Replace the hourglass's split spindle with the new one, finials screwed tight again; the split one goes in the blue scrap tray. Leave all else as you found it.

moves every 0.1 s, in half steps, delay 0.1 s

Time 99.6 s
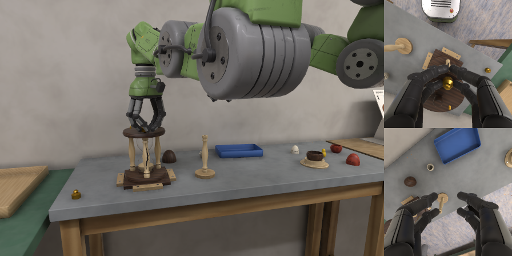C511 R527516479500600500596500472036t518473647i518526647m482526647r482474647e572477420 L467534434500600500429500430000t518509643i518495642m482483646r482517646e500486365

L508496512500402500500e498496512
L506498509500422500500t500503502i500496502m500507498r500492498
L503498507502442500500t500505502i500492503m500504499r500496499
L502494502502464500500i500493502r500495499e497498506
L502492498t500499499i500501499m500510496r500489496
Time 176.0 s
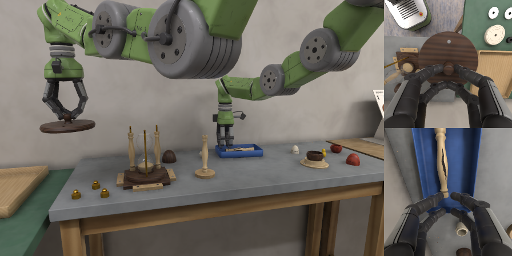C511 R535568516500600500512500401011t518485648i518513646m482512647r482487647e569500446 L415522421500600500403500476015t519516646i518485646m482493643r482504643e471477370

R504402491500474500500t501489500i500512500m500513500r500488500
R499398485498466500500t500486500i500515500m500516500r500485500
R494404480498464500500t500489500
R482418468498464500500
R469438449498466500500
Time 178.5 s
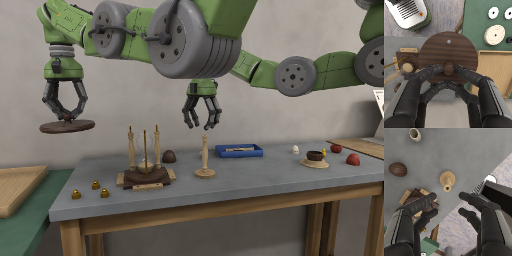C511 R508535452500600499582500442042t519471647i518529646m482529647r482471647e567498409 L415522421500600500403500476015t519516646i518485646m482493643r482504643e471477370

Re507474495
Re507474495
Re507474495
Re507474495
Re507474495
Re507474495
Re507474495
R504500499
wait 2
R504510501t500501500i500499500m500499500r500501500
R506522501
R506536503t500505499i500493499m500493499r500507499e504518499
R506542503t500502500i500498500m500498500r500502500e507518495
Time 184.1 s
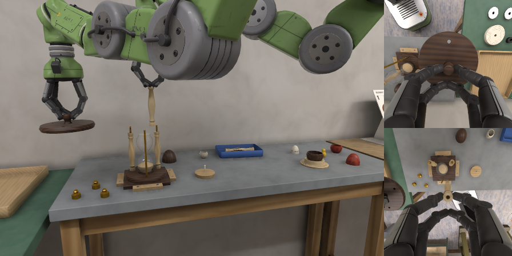C511 R470501434500600500597500524013t519486646i518515646m482506644r482495644e540463408 L415522421500600500403500476015t519516646i518485646m482493643r482504643e471477370

Li501523489
Li502523489
Li502523489
Li502523489
Li502523489
Li502523489
Li502523489
Li502523489
Li502523489
R500498498 Li502523489
R491500496 Li502523489
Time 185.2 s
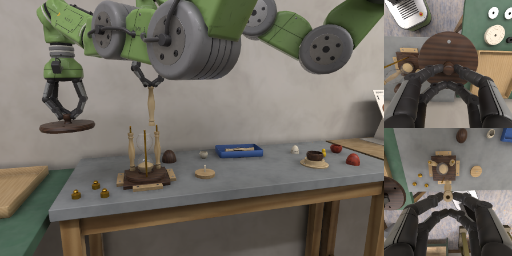C511 R470501434500600500597500524013t519486646i518515646m482506644r482495644e540463408 L415522421500600500403500476015t519516646i518485646m482493643r482504643e471477370

R483502493 Li502523489
R479504492 Li502523489
R483506493 Li502523489
R491510494 Li502523489
R501516496 Li502523489
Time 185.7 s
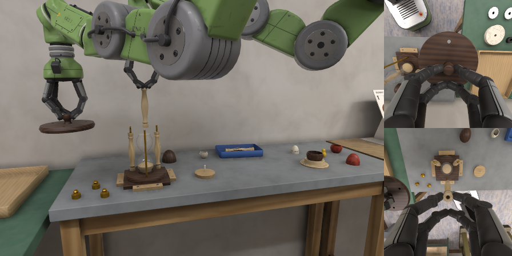C511 R465503433500600500597500524013t519486646i518515646m482506644r482495644e536463408 L415522421500600500403500476015t519516646i518485646m482493643r482504643e471477370

R504518499 Li502523489
R506514499500500502500 Li502523489
R504506499 Li502523489
Li502523489
Li502523489
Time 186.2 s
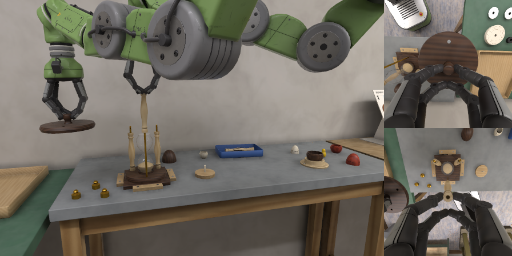C511 R465506433500600500597500524013t519486646i518515646m482506644r482495644e536466408 L415522421500600500403500476015t519516646i518485646m482493643r482504643e471477370

Li502523489
Li502523489
Li502523489
Li502523489
Li502523489
Li502523489
Li502523489
R504506499 Li502523489
R504518499 Li502523489
R504536499 Li502523489
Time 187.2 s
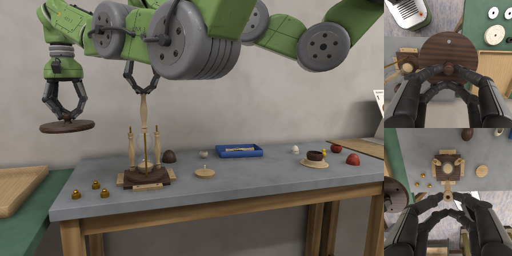C511 R465507433500600500597500524013t519486646i518515646m482506644r482495644e536466408 L415522421500600500403500476015t519516646i518485646m482493643r482504643e471477370

R504552501 Li502523489
R504566501 Li502523489
R504570501 Li502523489
R504570499 Li502523489
R504570499 Li502523489
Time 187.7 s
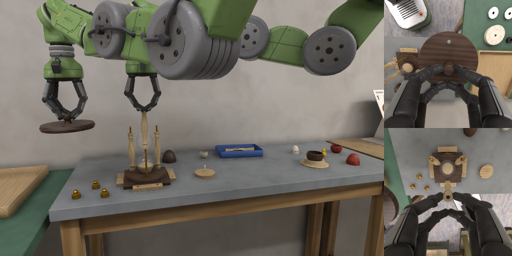C511 R465521433500600500597500524013t519486646i518515646m482506644r482495644e536477408 L415522421500600500403500476015t519516646i518485646m482493643r482504643e471477370

R504568499 Li502523489
R504568499 Li502523489
R504558499 Li502523489
R504544499 Li502523489
R504528499t500507498i500490496m500493497r500507497 Li502523489
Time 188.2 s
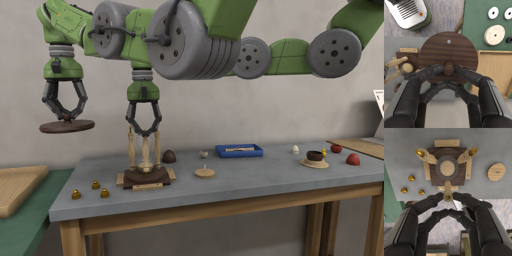C511 R465539433500600500597500524013t519486646i518515646m482506644r482495644e537488407 L415522421500600500403500476015t519516646i518485646m482493643r482504643e471477370

Rt500501500i500499500m500499500r500501500 Li502523489
Rt500499500i500501500m500501500r500499500 Li502523489
Rt500499500i500502500m500501500r500499500 Li502523489
Rt500498499m500502499r500498499 Li502523489
Rt500498500i500502500m500502500r500498500 Li502523489
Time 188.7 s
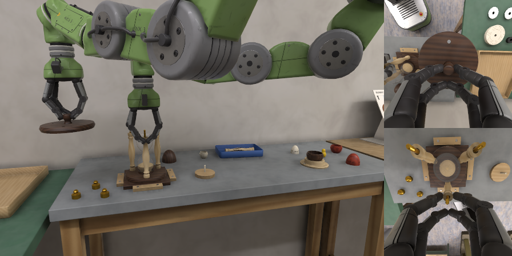C511 R465542433500600500597500524017t519484646i518517646m482507644r482493644e538490407 L415522421500600500403500476015t519516646i518485646m482493643r482504643e471477370

Rt500492500i500508500m500512501r500487501 Li502523489
Rm500513502r500486502 Li502523489
Rt500495500i500505500m500512502r500487502 Li502523489
Rm500507501 Li502523489
Rm500504501 Li502523489
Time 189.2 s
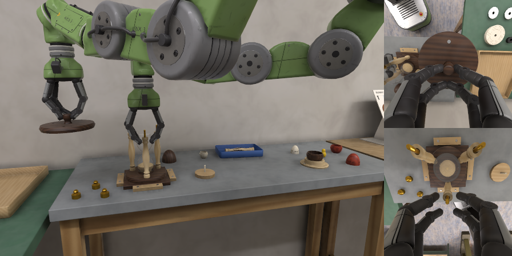C511 R465542433500600500597500524032t519476646i518524646m482519646r482480646e538490407 L415522421500600500403500476015t519516646i518485646m482493643r482504643e471477370

R504492501 Li502523489
R504476501r500499500 Li502523489
R504456499m500501500 Li502523489
R504438499 Li502523489
R506436503 L509496504i502523489
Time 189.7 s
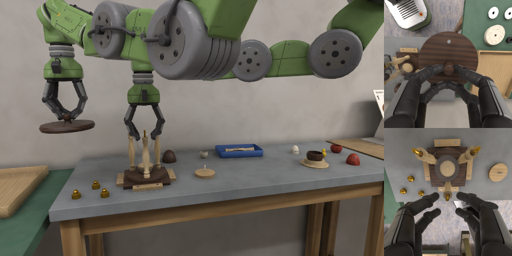C511 R465538433499600500597501524032t519476646i518524646m482523646r482477646e538488407 L415522421500600500403500476015t519516646i518485646m482493643r482504643e471477370

R512446512500504498500 L519496516i502523489
R521466528500508498500 L536498533i502523489
R533482551500512500500 L554498549i502523489
R546492570498516500500 L570498562i502523489
R556496580498520500500 L581496568i502523489
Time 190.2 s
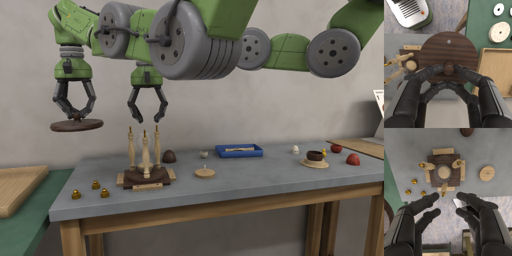C511 R468527439500600500598500519032t519476646i518524646m482524646r482477646e539482410 L421522427500600500403500476015t519516646i518485646m482493643r482504643e474477373

R564496583500520500500 L587496567i502523489
R568496580500522500500 L590498562i502523489
R569494576500522500500 L591498558i502523489
R569494574502522498500 L591496554i502523489
R572496571502522498500 L587498547i502523489
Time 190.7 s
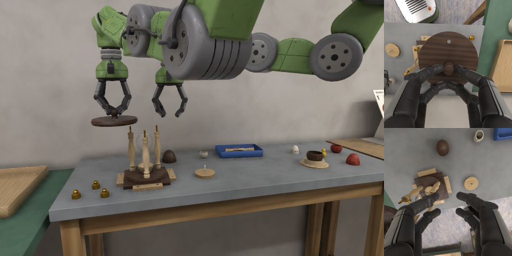C511 R484526460499600499600501500032t519476646i518524646m482524646r482477646e547483419 L443522444500600500403500476015t519516646i518485646m482493643r482504643e484475380

R577496568500522498500 L576498539i502523489
R579496566500522500500 L558502525i502523489
R578494562500522500500 L534508513i502523489
R575496553500520498500 L516514503i502523489
R569496544500518498500 Li502523489
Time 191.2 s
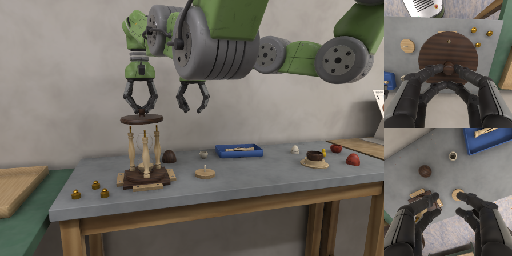C511 R503525478499600500598501480032t519476646i518524646m482524646r482477646e557484426 L459523453500600500403500476015t519516646i518485646m482493643r482504643e492475384

R557498533500514498500 Li502523489
R541496522500510500500 L501498496i502523489
R526498511500506500500 Li502523489
Li502523489
Li502523489
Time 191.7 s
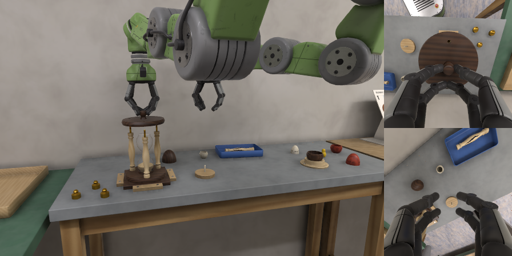C511 R516525486499600499595501469032t519476646i518524646m482524646r482477646e563484428 L460524454500600500403500476015t519516646i518485646m482493643r482504643e492476384

R500498498 Li502523489
Li502523489
Li502523489
Li502523489
Li502523489
Li502523489
Li502523489
Li502523489
Li502523489
Li502523489
R501496496 L499498496i502523489
Li502523489
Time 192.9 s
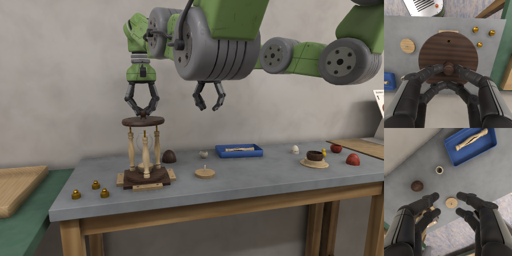C511 R516525486500600500595500469032t519476646i518524646m482524646r482477646e563484428 L460524454500600500403500476015t519516646i518485646m482493643r482504643e492476384

R501498496 Li502523489
Li502523489
Li502523489
Li502523489
L502504498i502523489
L502512498i502523489
L502518498i502523489
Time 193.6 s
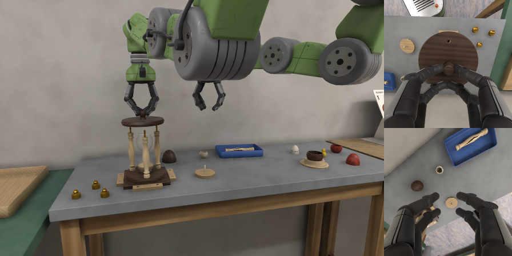C511 R516525486500600500595500469032t519476646i518524646m482524646r482477646e563484428 L460525453500600500403500476015t519516646i518485646m482493643r482504643e492476384

L502520498i502523489
L503520496i502523489
L503520496i502523489
L503518496i502523489
L501516496i502523489
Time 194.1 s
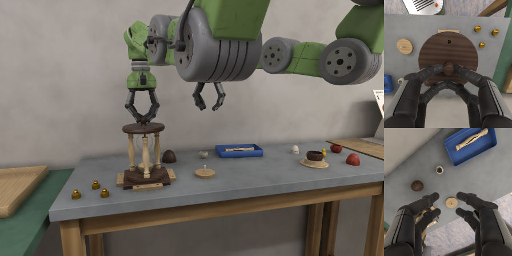C511 R516525486500600500595500469032t519476646i518524646m482524646r482477646e563484428 L460530454500600500403500476015t519516646i518485646m482493643r482504643e492479384

L500510498i502523489
Re497498504 Li502523489e497510506
Li502523489
Li502523489
Li502523489
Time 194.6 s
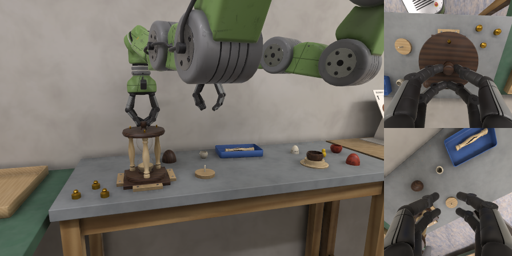C511 R516525486499600500595500469032t519476646i518524646m482524646r482477646e563484428 L460533454500600500403500476015t519516646i518485646m482493643r482504643e492482384

Li502523489
Li502524489
Li502523489
Li502523489
Li502523489
Lt500487495i502519492m500513494r500488494
Lt500495498i501508497m500505498r500495498
Lt500501500i500499500m500499500r500501500
Lt500501500i500499500m500499500r500501500
L501500496t500502500i500498500m500498500r500502500
Lt500502500i500498500m500498500r500502500
L501498496t500505500i500495500m500494500r500506500
L502484498t500506500i500494500m500489502r500514502
L501470496t500503500m500488502r500514502
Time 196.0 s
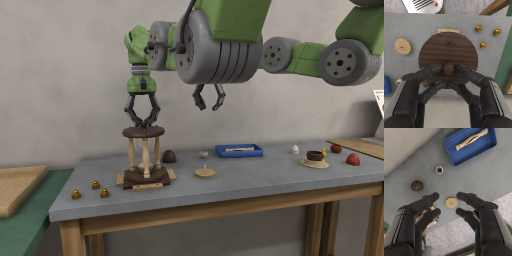C511 R516525486499600500595500469032t519476646i518524646m482524646r482477646e563483428 L460533453500600500403500476025t519522646i518480646m482488644r482509644e492482384

L495464495r500512502
L485468491500498500500t500501500i500498500m500493501r500508501
L466478485500492500500t500504500i500496500m500493501r500508501
L445490477500488500500
L423498465500486500500
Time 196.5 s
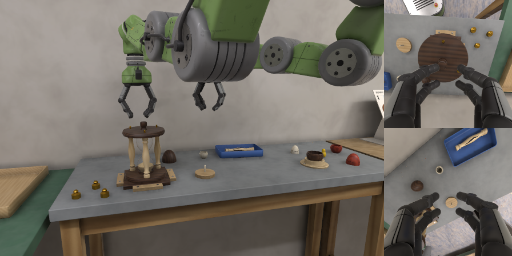C511 R516525486499600499595500469032t519476646i518524646m482524646r482477646e563483428 L455526452500600500404500473035t519526646i518475646m482475646r482525646e490478384

L411498456500484500500
L406502449500480500500
L408510448500480500500
L418528450500480502500
L433548457500478502500
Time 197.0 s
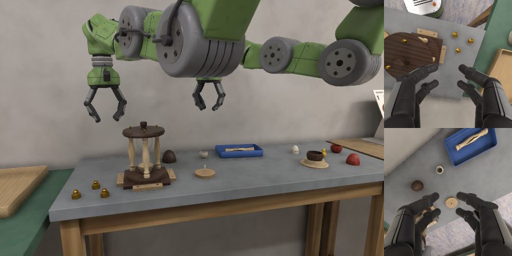C511 R516525486499600500595500469032t519476646i518524646m482524646r482477646e563483428 L432527441501600500409501458039t519528646i518473646m482473647r482528646e479476380

L457574467500478502500
L475592479502478502500
L492604490502480502500
L499604496500480502500
L502594498500482502500
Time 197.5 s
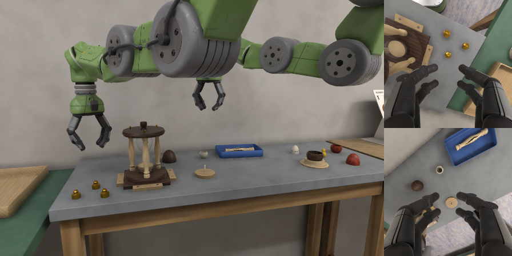C511 R516525486500600500595500469032t519476646i518524646m482524646r482477646e563483428 L422549435500600500419500442039t519528646i518473646m482473647r482528646e474485377

L502582498502486502500
L502560498502490500500
L502540498502494500500
L502518498502496502500
hold
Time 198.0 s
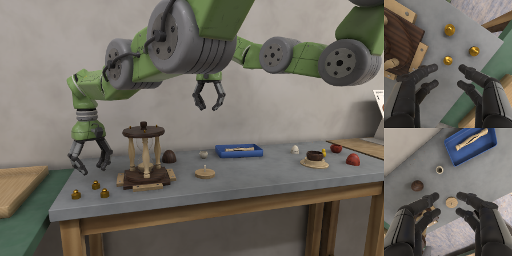C511 R516525486500600500595500469032t519476646i518524646m482524646r482477646e563483428 L422566435501600499425500434039t519528646i518473646m482473647r482528646e473491378

L504498499
hold
hold
hold
hold
L503510496t500498500i500502500m500502500r500498500e495488505
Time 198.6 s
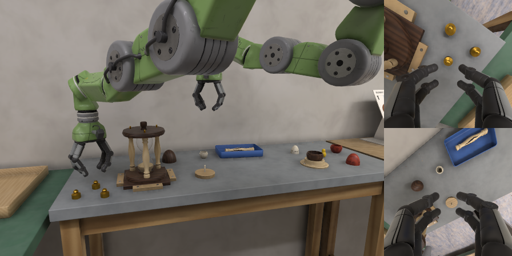C511 R516525486500600500595500469032t519476646i518524646m482524646r482477646e563483428 L422567435500600500425500433039t519528646i518473646m482473647r482528646e473492378

L502524498i500503500m500503500r500497500
L500536498t500495499i500508498m500509498r500492498
L500544498t499500500i500501500m500501500r500499500
L500538498t500496499i500505499m500506499r500495499
L502526498t500499501i500500501m500500501r500500501
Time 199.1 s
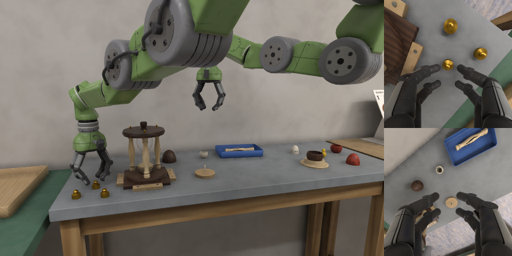C511 R516525486499600500595500469032t519476646i518524646m482524646r482477646e563483428 L422575435500600500425500433031t518525646i518477646m482478646r482523646e472491379

L503512496t500494501i500506501m500506501r500494501
Lt500490501i500509501m500503501r500491501
Lt500493500i500504500m500505500r500494500
Lt500494500i500500499m500506500r500495500
Lt500497499i500504499m500503499r500498499
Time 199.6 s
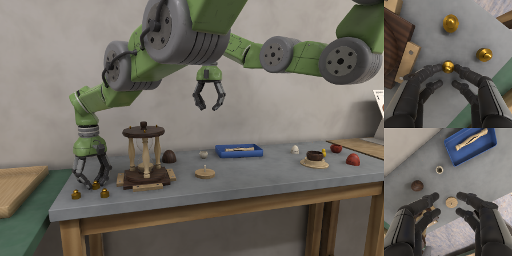C511 R516525486499600500595500469032t519476646i518524646m482524646r482477646e563483428 L422577435500600500425500433020t518517647i518482647m482483647r482515647e471492380

Lt500494498i500511497m500507498r500493498
Lt500491496i500517494m500510495r500488495
Lt500489496i500518494m500511495r500488495
L502496498t500488495m500509496r500491496
L502482498i500517494m500505498
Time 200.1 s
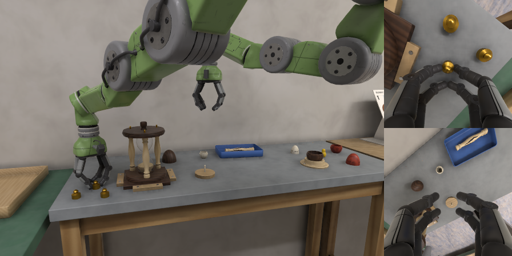C511 R516525486500600500595500469032t519476646i518524646m482524646r482477646e563483428 L422578435500600500425500433018t518516647i518483647m482493643r482506643e471492380

L502464498
L505436497500502500500
L505416497500504500500
L504396499500508500500
L504388499500508498500
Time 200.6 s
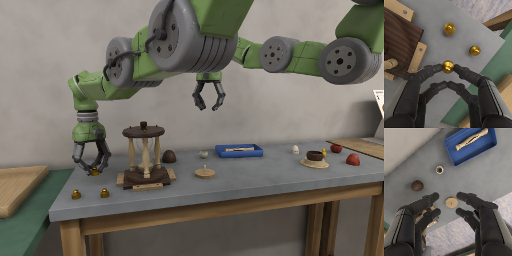C511 R516525486500600499595500469032t519476646i518524646m482524646r482477646e563483428 L422564435499600500424500435017t518516647i518482647m482493643r482506643e473490378

L504384499500510498500e497456504
L504384501498510500500e496456509
L512390510498510500500
L524400523498510498500
L543420541498510498500
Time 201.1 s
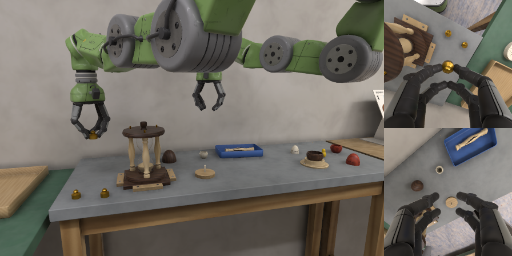C511 R516525486500600499595500469032t519476646i518524646m482524646r482477646e563483428 L424536437499600501419500442017t518516647i518482647m482493643r482506643e475481377

L561442556500510500500
Re497498504 L577468566500510500500e527486542
L587484567500508500500e531492541
L591496566500508500500e535490541
L592496564500508500500e537486540
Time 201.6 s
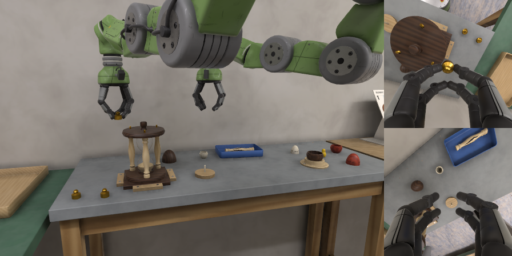C511 R516525486500600500595500469032t519476646i518524646m482524646r482477646e564483428 L441526452499600500414500448017t518516647i518482647m482493643r482506643e481474386

L593500558500508498500e538490536
L590496552500506498500e536490533
L578498539500506498500
L562502528
L538510515502502500500
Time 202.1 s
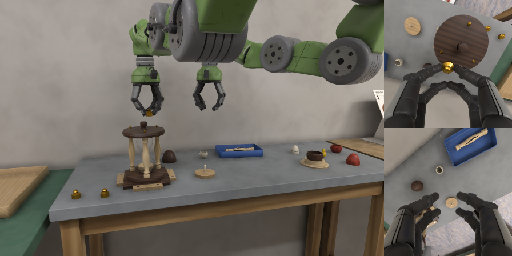C511 R516525486500600499595500469032t519476646i518524646m482524646r482477646e564483428 L463526466500600499411500454017t518516647i518482647m482493643r482506643e491471394

L517518505502502500500
L506514499
hold
hold
hold
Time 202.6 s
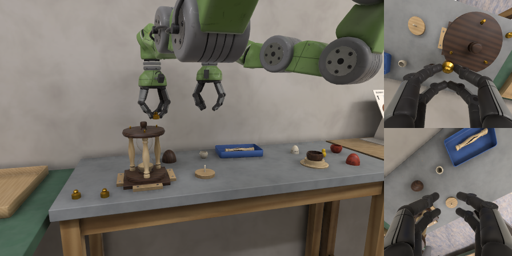C511 R516525486500600500595500469032t519476646i518524646m482524646r482477646e564483428 L466529468500600500411500455017t518516647i518482647m482493643r482506643e493472395

hold
L503504482
L504510470
L505516464
L504516470
L503520482
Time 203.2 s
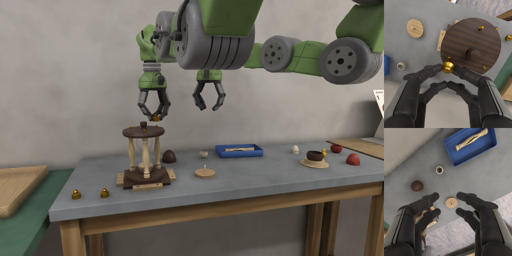C511 R516525486499600499595500469032t519476646i518524646m482524646r482477646e564483428 L467531464500600501411500455017t518516647i518482647m482493643r482506643e494476391

L503518493
L503512496498500500500
hold
hold
hold
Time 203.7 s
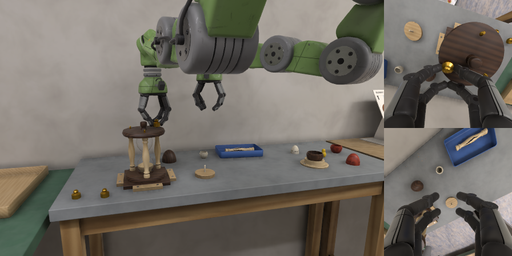C511 R516525486499600499595500469032t519476646i518524646m482524646r482477646e563483428 L467534462500600500411500455017t518516647i518482647m482493643r482506643e495479390

hold
hold
L504500499500528500500
L508500500500558500500
L514500501500588500500
L517500497500606500500
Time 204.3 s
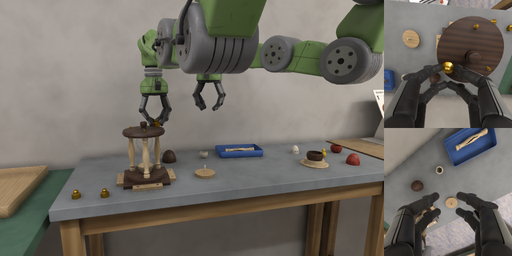C511 R516525486499600499595500469032t519476646i518524646m482524646r482477646e563483428 L469534463500600500402500480017t518516647i518482647m482493643r482506643e495479390

L520500494500618500500
L518500491500622500500
L517500487500624500500
L514500482500622500500
L510500480500620498500
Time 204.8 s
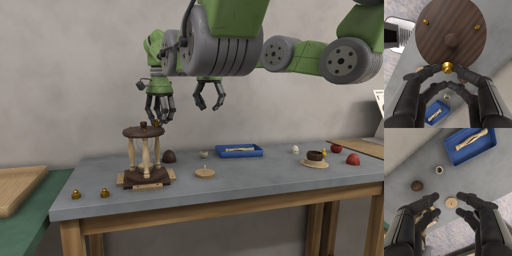C511 R516525486499600499595500469032t519476646i518524646m482524646r482477646e563483428 L473534461500600500434500576017t518516647i518482647m482493643r482506643e497485389

L506500479500618498500
L504500480500606500500
L499500482500592500500t500490496i500518493
L499500485500572500500
L498500489500552500500t500492498i500514496m500504499r500496499
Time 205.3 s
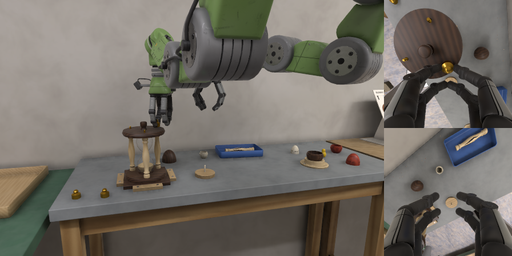C511 R516525486499600499595500469032t519476646i518524646m482524646r482477646e563483428 L475534457500600500522500598017t518516647i518482647m482493643r482506643e499491386

L499500494500528500500t500497499i500504499m500501500r500499500
Lt500500499i500499500m500499500r500501500
L498498498t500501500i500499500r500501500
L498494498500494498500t500502500i500498500m500498500r500502500
L500490500500470498500t500502500i500498500m500497500r500503500
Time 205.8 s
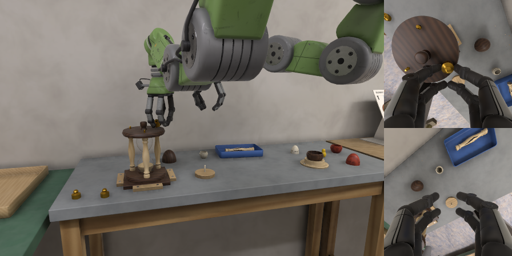C511 R516525486499600500595500469032t519476646i518524646m482524646r482477646e563483428 L474534456500600500539500592021t518518647i518480647m482492643r482507643e498493386

L501490504500442500500t500505500i500495500m500493501r500508501
L500492510500412502500i500497500m500491502r500511502
L499496514500392500500i500499499m500491502r500510502
L497498514502382500500t500500499m500493502r500508502
L493498513502378500500t500499500
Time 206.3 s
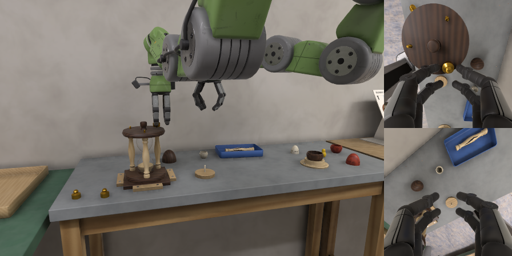C511 R516525486499600500595500469032t519476646i518524646m482524646r482477646e563483428 L474533459500600499472501596029t518523647i518477647m482482645r482518645e498488387

L490498512500376500500m500497501r500503501
L486496510500376500500
L485498505500380500500
L484502501502384500500t500497499i500502500m500502500r500498500
L484504497502394502500t500494499i500508500m500504500r500496500
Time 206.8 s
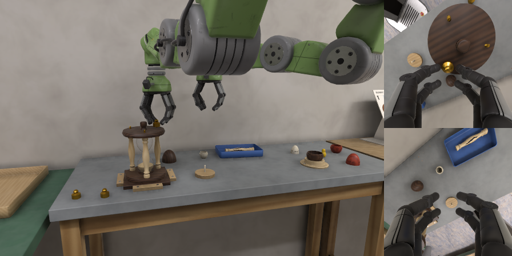C511 R516525486499600500595500469032t519476646i518524646m482524646r482477646e563483428 L471533462501600500402501519028t518522647i518478646m482479646r482521646e496480390

L489504496500412500500t500494500i500509500
L493502495500446500500i500504500m500504500r500496500
Lt500501500i500498500m500504500r500496500
Lm500504500r500496500
L502502498500506500500t500496499i500505499m500501500r500498500
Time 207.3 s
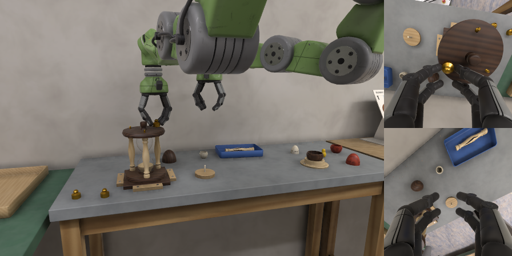C511 R516525486499600500595500469032t519476646i518524646m482524646r482477646e563483428 L468534462500600500406500467022t518518647i518480647m482484646r482516646e495476389

L506500499500530500500t500492498i500511497m500506498r500494498
L511498498500558500500t500488496i500516494m500510495r500490495
L515498497500588500500i500517494m500511495r500489495
L517498495500608500500t500488496
L518498491500620500500t500489496
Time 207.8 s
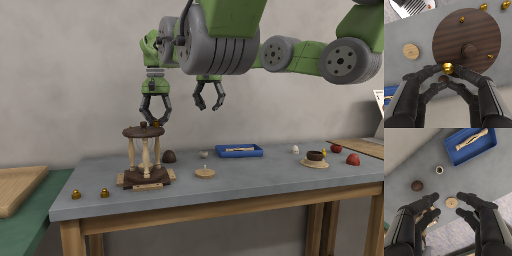C511 R516525486499600499595500469032t519476646i518524646m482524646r482477646e564483428 L470534462500600500401500514018t518516646i518482647m482493643r482507643e496478390

L517498487500624500500
L516498483500624500500m500504499
L512498480500622500500
L506498479500620500500
L502498478500618500500
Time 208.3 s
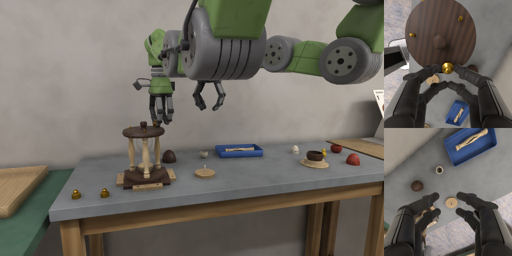C511 R516525486499600499595500469032t519476646i518524646m482524646r482477646e564483428 L474534460500600500467500594018t518516647i518482647m482494643r482506643e498485387

L500498480500606500500
L497498483498588500500t500491497i500512496m500503499r500497499
L496498489498554500500t500497499i500504499m500501500r500499500
Lt500501500i500499500m500499500r500501500e497524507
L499496496t500501500i500499500m500499500r500501500
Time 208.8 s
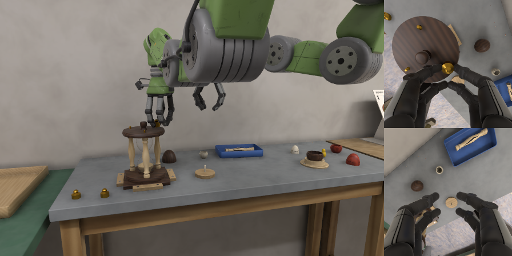C511 R516525486499600499595500469032t519476646i518524646m482524646r482477646e563483428 L474534456500600500539500592019t519517647i518482647m482493643r482507643e498490385

L501494496500494500500t500501500i500498500m500498500r500502500
L502492500500470500500t500502500i500497500m500497500r500503500
L503492505500442500500t500504499i500495500m500492501r500507501
L502492511502412500500i500498500m500490502r500510502
L501496515502392500500t500502499m500490502r500510502
